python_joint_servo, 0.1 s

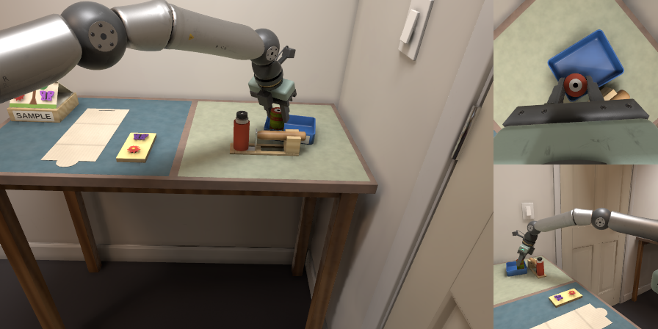R joints 44 72 -12 35 21 49 -21, 609 -598 65, 36 -26 -90, -57 -82 1, 39. Torso joints 517. Base. Camera -255 -507 466, 84 -1 -55, 1 -100 4
arm.servo_j([0.774, 1.258, -0.214, 0.605, 0.373, 0.853, -0.370])
arm.gripper.move(0.039)
torso.move(0.517)
base.move(0.000, 0.000, 0.000)

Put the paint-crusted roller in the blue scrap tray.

arm.gripper.move(0.062)
